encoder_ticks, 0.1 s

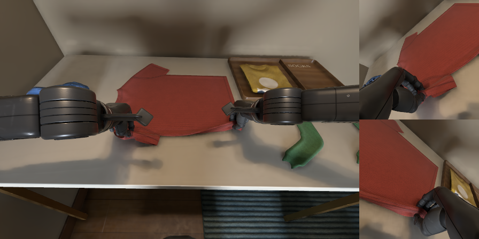R joints -45 134 47 121 57 -52 88, 531 -173 795, 1 0 -100, 100 0 1, 2, tips 16 42 120, 21 58 124, 4 61 124, -12 61 122, -28 63 110. L joints 110 50 -88 134 60 -89 84, 460 170 842, 0 0 -100, -100 0 0, 0, tips 18 -45 122, 23 -58 126, 4 -51 123, -12 -49 122, -27 -51 109. Torso joints 137. Base. Head 0 36. Camera 201 29 1208, 65 -2 -76, 0 -100 2
1542,3571,2582,3425,2701,1452,3051,2,16,42,120,21,58,124,4,61,124,-12,61,122,-28,63,110,3301,2612,1041,3572,2735,1033,3002,0,18,-45,122,23,-58,126,4,-51,123,-12,-49,122,-27,-51,109,137,0,0,2048,2047,2453

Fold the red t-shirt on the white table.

1539,3573,2582,3419,2703,1456,3048,0,16,47,119,21,55,123,4,59,124,-12,58,122,-28,60,110,3301,2611,1041,3572,2735,1033,3001,0,21,-77,102,19,-33,115,5,-44,120,-12,-50,122,-27,-52,109,137,0,0,2048,2046,2453
